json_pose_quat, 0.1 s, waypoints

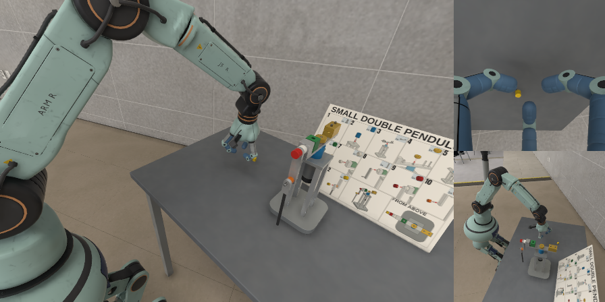R 526 -85 115, 13 18 -98, 20 96 20, 32, tips 0 -24 132, 20 12 132, -21 12 133. Base. Camera 38 -462 529, 61 56 -56, 69 -72 4
{"arm": {"position": [0.526, -0.085, 0.115], "rotation": [0.055, 0.106, 0.988, 0.096], "gripper": 0.032, "thumb": [0.000, -0.024, 0.132], "index": [0.020, 0.012, 0.132], "middle": [-0.021, 0.012, 0.133]}, "base": [0.000, 0.000, 0.000]}

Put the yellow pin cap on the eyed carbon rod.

{"arm": {"position": [0.582, -0.077, 0.095], "rotation": [0.124, -0.023, 0.992, 0.023], "middle": [-0.020, 0.012, 0.133]}}
